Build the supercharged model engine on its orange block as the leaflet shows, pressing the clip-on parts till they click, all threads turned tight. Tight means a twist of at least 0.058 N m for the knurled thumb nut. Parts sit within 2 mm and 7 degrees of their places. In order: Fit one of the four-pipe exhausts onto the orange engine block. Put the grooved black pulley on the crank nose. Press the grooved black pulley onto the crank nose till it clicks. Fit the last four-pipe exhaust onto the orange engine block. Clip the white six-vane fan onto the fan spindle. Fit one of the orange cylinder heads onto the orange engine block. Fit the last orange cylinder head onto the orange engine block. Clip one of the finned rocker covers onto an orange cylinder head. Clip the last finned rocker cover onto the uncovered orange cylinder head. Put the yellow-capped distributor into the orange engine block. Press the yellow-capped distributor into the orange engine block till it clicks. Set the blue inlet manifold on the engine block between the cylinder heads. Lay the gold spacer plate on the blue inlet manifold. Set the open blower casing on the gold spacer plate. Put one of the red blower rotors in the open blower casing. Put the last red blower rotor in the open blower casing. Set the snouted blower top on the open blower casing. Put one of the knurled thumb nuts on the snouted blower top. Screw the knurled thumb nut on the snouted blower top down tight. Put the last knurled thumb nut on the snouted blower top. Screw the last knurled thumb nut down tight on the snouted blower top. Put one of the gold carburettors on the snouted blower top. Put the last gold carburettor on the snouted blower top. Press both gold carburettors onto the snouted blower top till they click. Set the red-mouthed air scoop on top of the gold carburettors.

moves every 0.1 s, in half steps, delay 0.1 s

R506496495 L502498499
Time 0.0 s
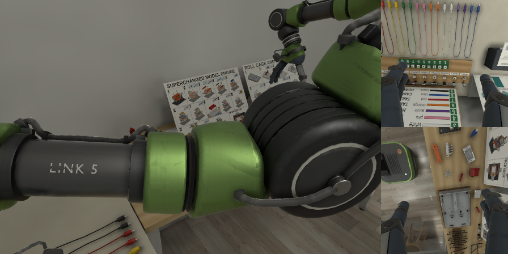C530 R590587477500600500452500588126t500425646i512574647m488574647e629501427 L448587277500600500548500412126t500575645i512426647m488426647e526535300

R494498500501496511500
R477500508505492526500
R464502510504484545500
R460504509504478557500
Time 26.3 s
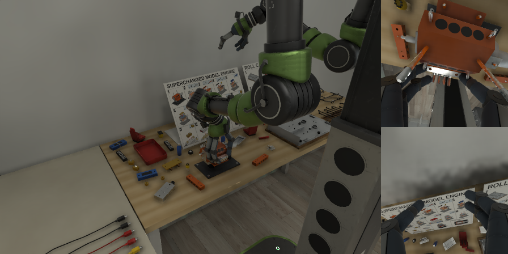C530 R543564542465576554590511542073t500454645i512544647m488544647e622553452 L525640439511598485576502565053t500535645i512461646m488470646e545551367

hold
L503504497
L502502499
L504502499i500505500
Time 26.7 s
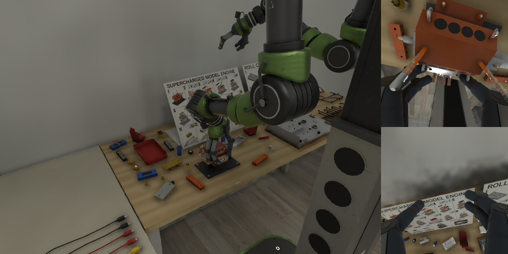C530 R543564542465576554590511542073t500454645i512544647m488544647e622553452 L525641439512598485576501565053t500536645i512461646m488470646e545551367

L502500501
L502500501
L500500500
L498502499
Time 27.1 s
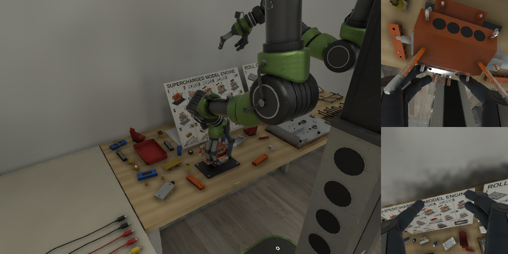C530 R542564542465576554590511542073t500454645i512544647m488544647e622553452 L525641439512598485576501565053t500536645i512461646m488470646e544551367

L498504499
L501508498
hold
hold
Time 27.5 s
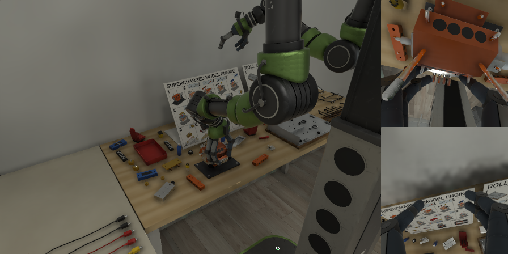C530 R543564542465576554590511542073t500454645i512544647m488544647e622553452 L525642439512598485576501565053t500536645i512461647m488470646e544552368

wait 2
Lt500498500i500503500
Lt500501500i500501500
Lt500502500i500498500m500498500
Lt500503500i500497500m500497500
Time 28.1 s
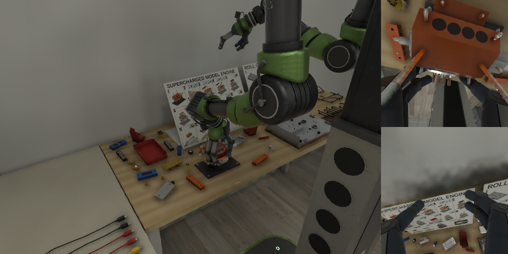C530 R543564542465576554590511542073t500454645i512544647m488544647e622553452 L525642439512598485576501565054t500536645i512461647m488470646e544552368

Lt500504500i500496500m500495500
Lt500507500i500493500m500488500
Li500496500
Li500501500
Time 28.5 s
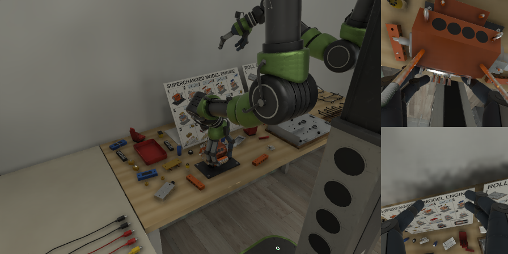C530 R543564542465576554590511542073t500454645i512544647m488544647e622553452 L525643439512598485576501565064t500541645i512456647m488464647e544552368

Li500502500
hold
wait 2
L501490498
L501476498
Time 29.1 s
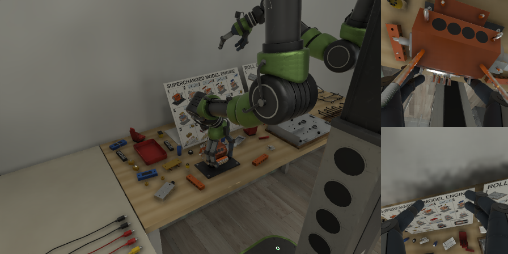C530 R543564542465576554590511542073t500454645i512544647m488544647e622553452 L525643439512598485576501565071t500544645i512456647m488457646e544552368

L501460498
L502450499
L502454499
hold
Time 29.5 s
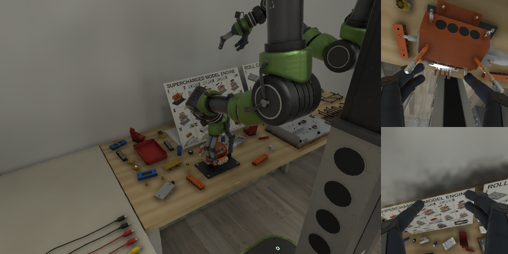C530 R543564542465576554590511542073t500454645i512544647m488544647e622553452 L525637439512598485576501565071t500544645i512456647m488457646e545551366

hold
hold
hold
hold
Lt500502501i500499501m500498501
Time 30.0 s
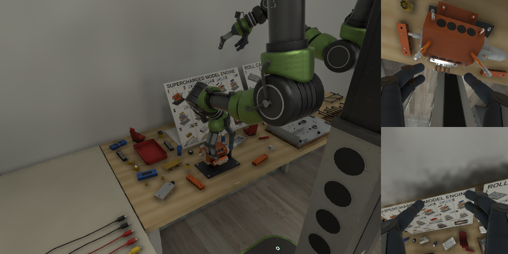C530 R543564542465576554590511542073t500454645i512544647m488544647e622553452 L525634439512598485576501565071t500544645i512456647m488457646e546551365

Lt500509502i500491502m500491502
Lt500517502i500483502m500483502
Lt500522501i500475500m500475500
Lt500520499m500482499
Lt500514498i500487498m500487498
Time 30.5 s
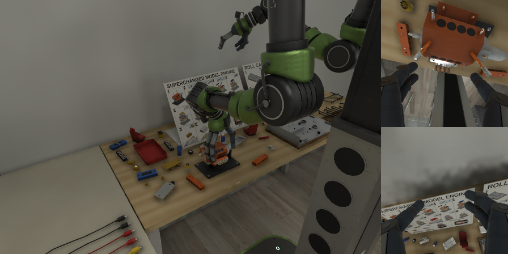C530 R543564542465576554590511542073t500454645i512544647m488544647e622553452 L525634439512598485576501565114t500565648i512434649m488435649e546551365

Li500495498
hold
hold
L523500484494508498500t500491500i500508500m500508500
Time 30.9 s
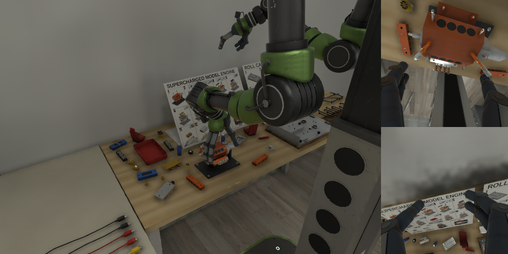C530 R543564542465576554590511542073t500454645i512544647m488544647e622553452 L525634439512598485576501565126t500575646i512427647m488427647e546551365

L547496466487520496500t500488500i500512500m500511500
L570482437478536496500t500490499i500511500m500510499
L575462422475548499500t500490499i500511499m500509499
L544436442482552511500t500489500i500511500m500510500
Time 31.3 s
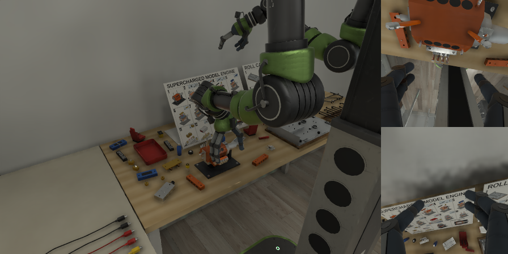C530 R543564542465576554590511542073t500454645i512544647m488544647e622553452 L532633433511597477583504556107t500563646i512439647m488438647e545550363

L503420488493546523500t500488500i500511500m500511500
L461430547507526527500t500489500i500512499m500512500
L433454593518504524500t500489497i500512495m500511498
L416484621524484517500t500489492i500512489m500511492
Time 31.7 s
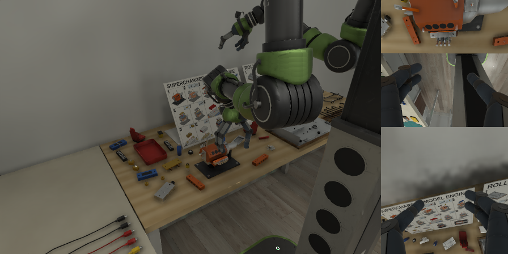C530 R543564542465576554590511542073t500454645i512544647m488544647e622553452 L532623432495596473592515536079t500549646i512454646m488452647e541549358

L409506632528472512500t500487487i500513486m500512487
L404524630527464508500t500488487i500511489m500512487
L401538625526460503500t500489491i500511494m500511491
L397556616523454499500t500490496i500508498m500510496
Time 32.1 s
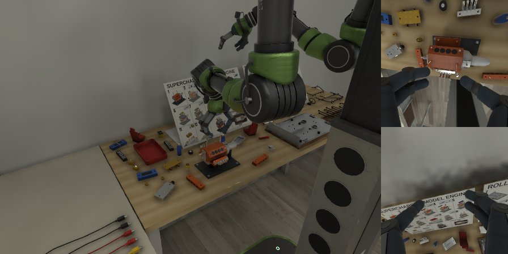C530 R543564542465577554590511542073t500454645i512544647m488544647e622553452 L518624452492599485585515551047t500533632i512470632m488468633e540552370

L396570605522450496500t500496497i500502499m500502498
L401588590517444491500t500497500i500503500m500503500
L410600574515442486500t500495498i500504499m500504499
L432606549509446482500t500488495i500509497m500509497
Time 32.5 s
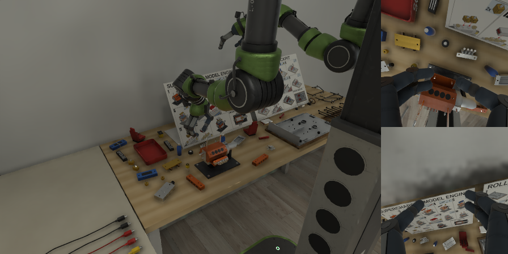C530 R543564542465576554590511542073t500454645i512544647m488544647e622553452 L503635469498600494569506572034t500526629i512476630m488474631e534554386

L453598526505452483500t500498500i500501500m500502500
L476572510503468488500t500503502i500498501
L489540501502482494500
hold
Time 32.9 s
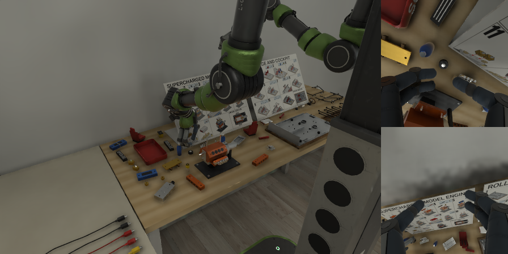C530 R542564542466577554590511542073t500454645i512544647m488544647e623553452 L496649474508600497550499587027t500523629i512478630m488478630e526553397

hold
hold
hold
L502524499
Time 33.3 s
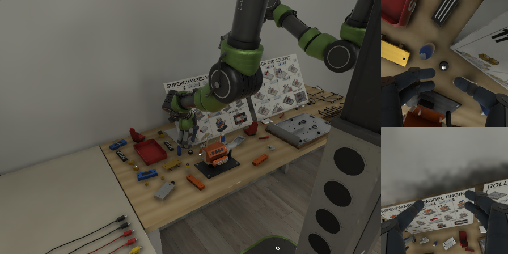C530 R543564542465576554590511542073t500454645i512544647m488544647e623553452 L495650474509600497548498587030t500524629i512477630m488477630e525553398

L502546499
L502560499
L503556497
L501544498
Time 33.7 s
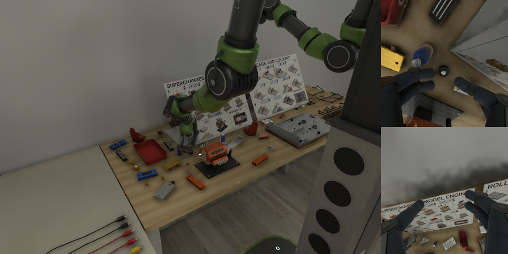C530 R543564542465576554590511542073t500454645i512544647m488544647e623553452 L495657474509600497548498587030t500524629i512477630m488477630e523552401

L501532498
L501520498499498502500
hold
hold
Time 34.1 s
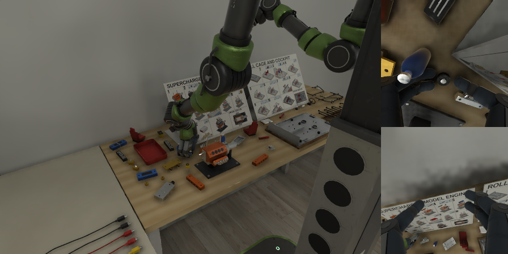C530 R543564542465576554590511542073t500454645i512544647m488544647e623553452 L495661474508600497548498588029t500524629i512477630m488477630e520551405

L501504496500500500500
Lt500501501i500499501
Lt500501502i500499502
Lt500497501i500503501m500504500
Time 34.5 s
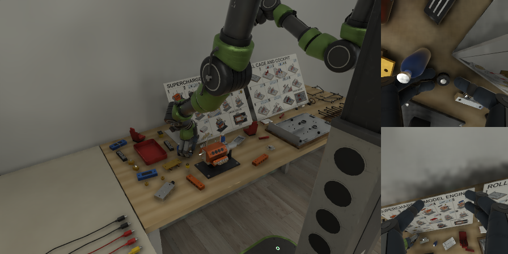C530 R543564542465576554590511542073t500454645i512544647m488544647e623553452 L495661474508600498548498588029t500524628i512477630m488477630e520551405

Lt500496501i500504501m500505500
Li500504501
Lt500496500i500504500m500505500
Lt500496501i500504501m500505501
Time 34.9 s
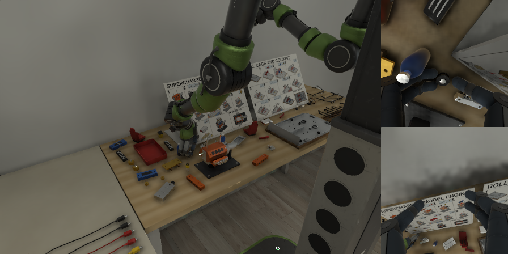C530 R543564542465576554590511542073t500454645i512544647m488544647e623553452 L495661474508600498548498588022t500520629i512481630m488482630e520551405

Lt500496501i500504501
Lt500496501i500504501m500505500
Lt500501500i500505500m500501499
Lt500499500i500501500m500502499
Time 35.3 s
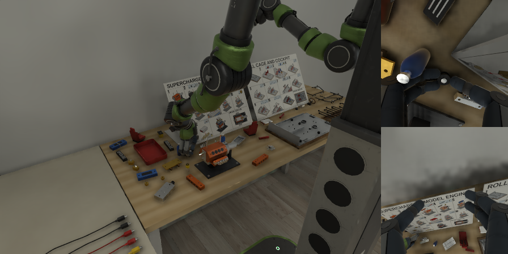C530 R543564542465576554590511542073t500454645i512544647m488544647e623553452 L495661474508600498548498588015t500517629i512485631m488486631e520551405

Lt500497499i500502499m500502499
R499502496 Lt500496499i500501499
R498518479497496497500 Lm500502499
R496538455492492493500 L504502495
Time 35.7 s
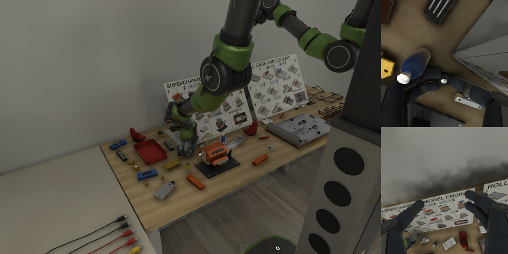C530 R543564542465576554590511542073t500454645i512544647m488544647e623553452 L495661474508600498548498588014t500517629i512485630m488487631e520551405

R495560424486486490500 L502486494
R497574397483484487500 L502466494
R500584379482480484500 L504434495
R506590373480480484500 L507404492
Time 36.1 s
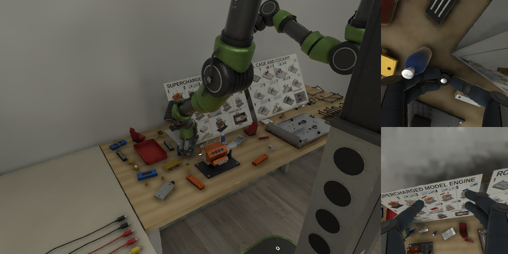C530 R542573531466582547588509547073t500454645i512544647m488544647e625554448 L495659474508600498548498588014t500517629i512485630m488486631e521551404

R512596372478478483500 L514384479496498501500
R518600374478478483500 L518380468494498500500
R523604378480478484500 L498416458490512505500
R529606381480480484500 L470458454489528509500
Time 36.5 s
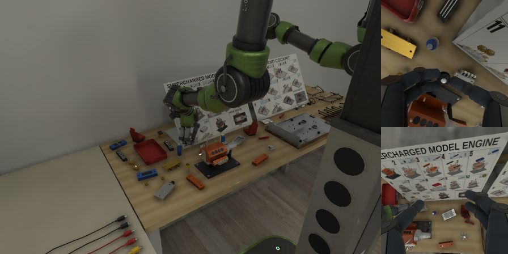C530 R543588511470589534583507556073t500454645i512544647m488544647e631554440 L497643471508600496548500588014t500516629i512485630m488486631e529554393

R534610385482480484500 L424484459495540511500
R537612388482482484500 L393488468503544511500
R545612390484482483500 L387480467510536507500
R550610392484482485500 L403476461515528505500
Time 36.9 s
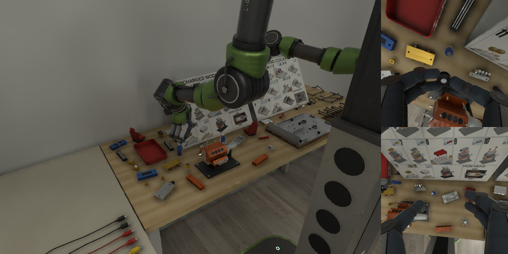C530 R548605493475594522577506563073t500454645i512544647m488544647e638553434 L486639465501600494564504577014t500516629i512485630m488486631e528554393

R556604395486484485500 L437480465512516501500
R560596401486484485500
R557580412489486488500
R550564429491490489500
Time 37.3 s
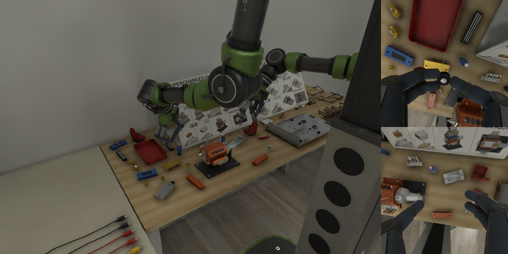C530 R556621477481597513572505569073t500454645i512544647m488544647e645551429 L476636461500600500570500571014t500516629i512485630m488486631e525553394

R535542452493492494500
hold
hold
hold
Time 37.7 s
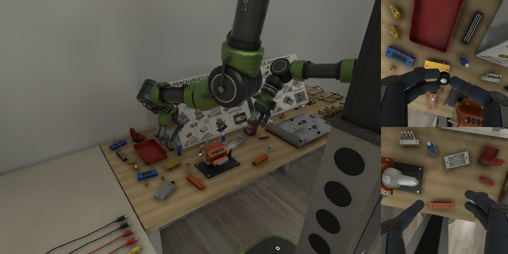C530 R561628470484598509569505572073t500454645i512544647m488544647e649550428 L475636461500600500570500571014t500516629i512485630m488486631e525553394

R503500497
hold
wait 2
R500500500
hold
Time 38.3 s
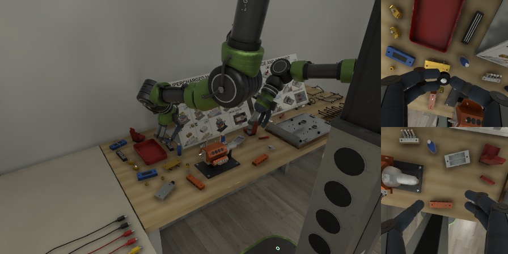C530 R562628470484598509569505572073t500454645i512544647m488544647e649550427 L476636461500600500570500571014t500516629i512485630m488486631e525553394

Li500503498
hold
R501498498
hold
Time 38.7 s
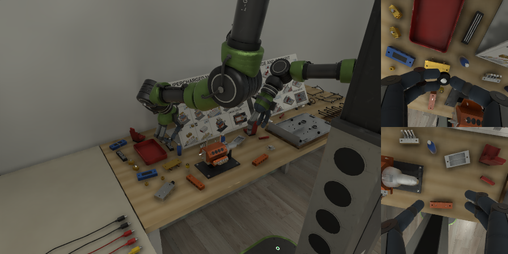C530 R562628470484598509569505572073t500454645i512544647m488544647e649550428 L475636461500600500570500571014t500517629i512485630m488486631e525553394

hold
B501500500
B507504497
B518511493
B532519488
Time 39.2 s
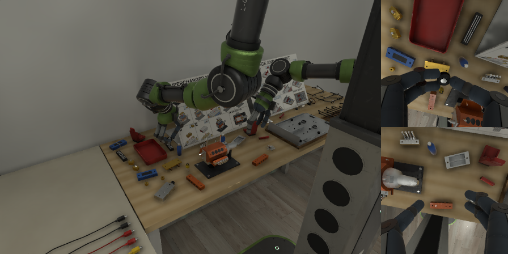C530 R561628471484598509569505572073t500454645i512544647m488544647e648550428 L475636462499600500571500571014t500517629i512485630m488486631e524553395

B543525485
R488504507499500498500 B551529482
B553531481
B552530481
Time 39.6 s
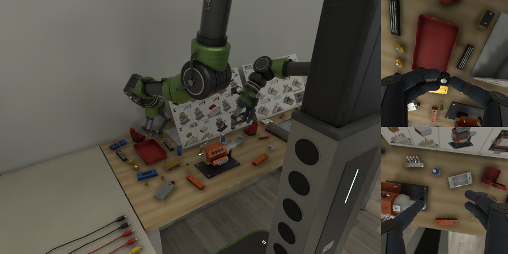C530 R545628482485598509572505569073t500454645i512544647m488544647e633550435 L459636478500600500574500567014t500517629i512485630m488486631e507553407

B545526483
B536521486
B523514491
B510506496
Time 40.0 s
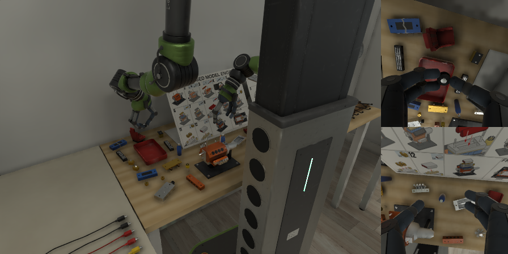C530 R530629495486599510575504565073t500454645i512544647m488544647e615550443 L444637494500600500577500564014t500517629i512485630m488486631e489553421

hold
hold
hold
hold
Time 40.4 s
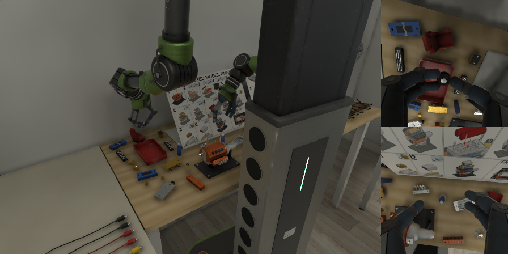C530 R531628494485598510576505565073t500454645i512544647m488544647e613550444 L445636494499600500577500564014t500517629i512485630m488486631e487553423

hold
hold
hold
hold
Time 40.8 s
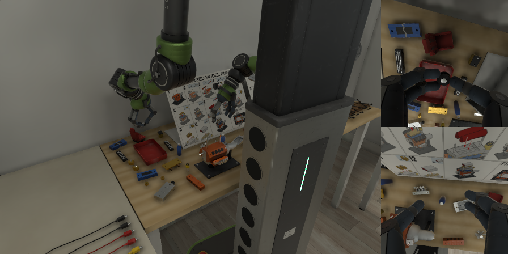C530 R530628496486598510576505565073t500454645i512544647m488544647e613550445 L444636495500600500577500564014t500517629i512485630m488486631e486553423

hold
hold
hold
hold
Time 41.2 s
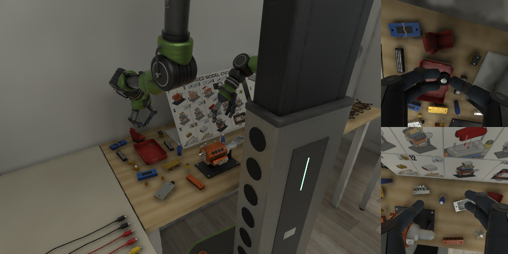C530 R530628495485598510576505565073t500454645i512544647m488544647e613550445 L444636495500600500577500564014t500517629i512485630m488486631e486553423

L496508470502518507500
L495512440504536514500
L500504406510558522500
L507492392516572523500
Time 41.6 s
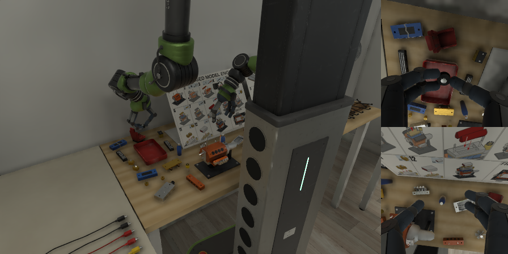C530 R530628495485598510576505565073t500454645i512544647m488544647e613550445 L443637490496600501583503555014t500517629i512485630m488486631e487553422

L509486398523580521500
L506490414530582517500
L500502437538582513500
L493514454543580509500m500501500
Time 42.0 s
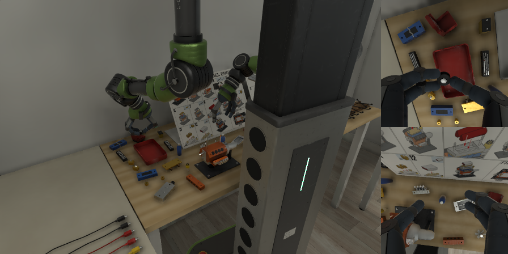C530 R530628495485598510576505565073t500454645i512544647m488544647e613550445 L444636475488598518598508518014t500517629i512485630m488486631e497554413

L485522466548578506500
L482528470553576505500
L479532467557574504500
L478532460560572503500
